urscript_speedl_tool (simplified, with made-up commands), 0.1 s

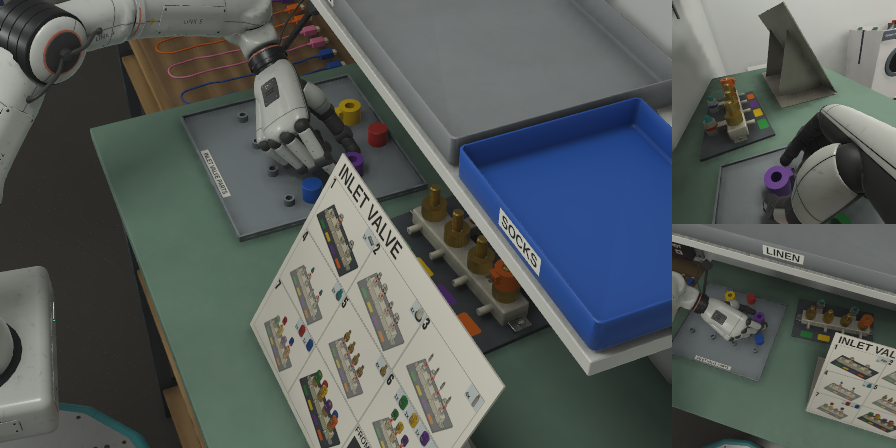R -12 1096 1349, 66 74 -15, -18 -3 -98, 28, tips 22 32 176, 21 102 178, 9 62 105, -14 57 94, -30 55 84. Base. Camera 1130, -2 68 74, 100 3 0

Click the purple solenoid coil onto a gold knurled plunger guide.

speedl(in_tool([-0.003, 0.001, 0.013, 0.00, 0.00, 0.00]), a=5)
rq_move(212)
set_thumb([0.000, 0.000, 0.000])
set_index([0.000, 0.000, 0.000])
set_middle([0.000, 0.000, 0.000])
set_ring([0.000, 0.000, 0.000])
set_little([0.000, 0.000, 0.000])
set_base([0.000, 0.000, 0.00])
